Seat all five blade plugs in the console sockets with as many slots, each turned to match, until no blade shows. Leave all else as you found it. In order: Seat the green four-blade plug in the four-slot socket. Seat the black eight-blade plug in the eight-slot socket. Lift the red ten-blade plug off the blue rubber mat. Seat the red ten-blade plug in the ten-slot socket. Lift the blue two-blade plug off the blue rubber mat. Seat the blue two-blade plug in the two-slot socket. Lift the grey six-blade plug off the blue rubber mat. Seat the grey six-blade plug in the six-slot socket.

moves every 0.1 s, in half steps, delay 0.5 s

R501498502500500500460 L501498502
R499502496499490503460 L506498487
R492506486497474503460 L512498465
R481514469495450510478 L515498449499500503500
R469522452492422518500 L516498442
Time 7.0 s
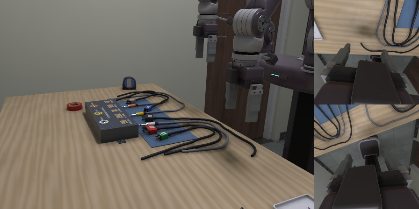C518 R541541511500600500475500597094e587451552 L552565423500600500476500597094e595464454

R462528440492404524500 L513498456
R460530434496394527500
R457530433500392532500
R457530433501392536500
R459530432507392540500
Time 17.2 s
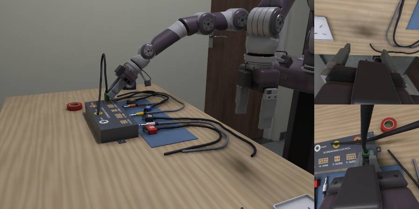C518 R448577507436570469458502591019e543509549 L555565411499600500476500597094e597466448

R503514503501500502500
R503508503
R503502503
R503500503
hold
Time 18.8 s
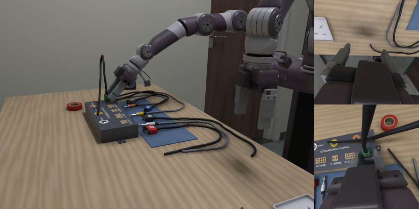C518 R448579507439573471458501591041e543510548 L555565411500600500476500597094e597466448

R565450531
R583452539 L501498502500500500500
R595460541504494499500 L501498502
R595470536511486500500
R582484518526470505500
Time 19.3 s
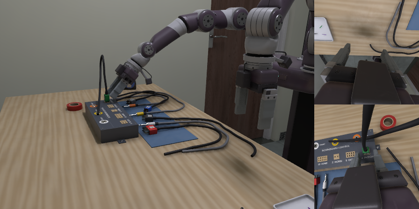C518 R450576508439573471458501591041e544504549 L555565411500600500476500597094e597465448

R557496493542450510500
R534504472554432513500
R523510459560420516500
R520510456560416518500
R519508454558414518500
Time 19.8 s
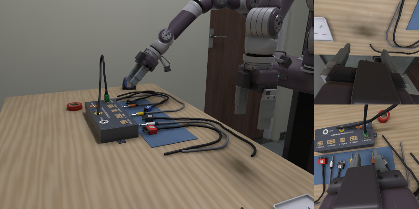C518 R471565517439573470454498589041e559483555 L555565411500600500476500597094e597466448

R517506455558414523500
R517506455558418527500
R518508457560422533500
R517508459559428537500
R517508459563430540500
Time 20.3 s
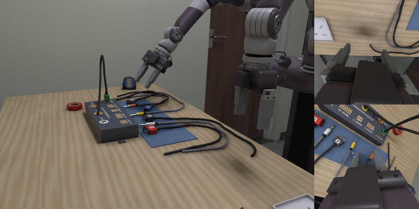C518 R480566509446579472417457537041e562479551 L555565411500600500476500597094e597466448

R517508461567432541500
R515508462573436539500
R513508461576440535500
R512518465569448529500
R510536475557460521500
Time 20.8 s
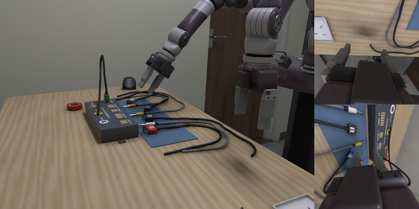C518 R484568498444580477437441449041e564483543 L555565411500600500476500597094e597466448

R507546484537474514500
R504544494517488506500e499548485 Le499500498
R504530500
R503514503500500500500
hold
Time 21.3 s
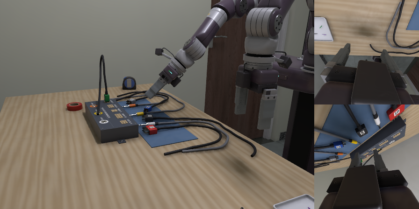C518 R488571487429570490496482402041e570493533 L555565411500600500476500597094e597466448

hold
hold
hold
R501508504500500500504
R501520502
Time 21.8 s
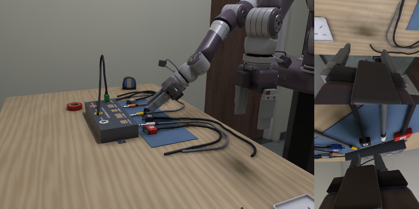C518 R489581484426567494508500400041e570502529 L555565411500600500476500597094e597466448

R501530502
R501534502
R501528504
R501518504
R501508502
hold
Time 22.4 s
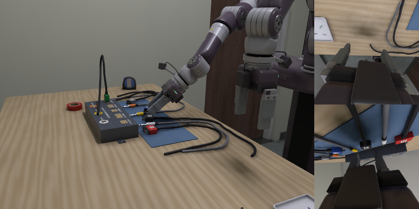C518 R489585484426567494508501400045e570505529 L555565411500600500476500597094e597466448

hold
hold
R503496503498500501460
R503498503498500501460
R501498502500500500464
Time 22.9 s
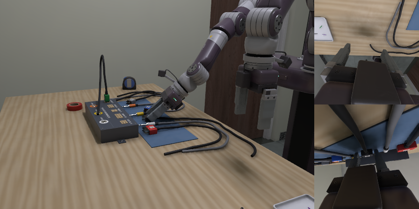C518 R488590485426567494508501400045e569509528 L555565411500600500476500597094e597466448

hold
hold
hold
R501482502
R501462502498500501500
R498442505489508500500
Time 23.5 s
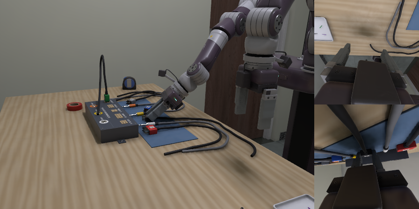C518 R488589484426567494508500400032e569509528 L555565411500600500476500597094e597466448

R492434507477518496500
R482442509459534492500
R475460512441548491500
R470476516429558489500
R466482517421564485500
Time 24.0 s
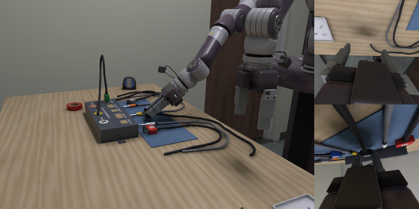C518 R488585484426567493508499400032e570506529 L555565411500600500476500597094e597466448

R467486519421566483500
R467486519421566483500
R468486517424566480500
R468486517423568478500
R468484517425568477500
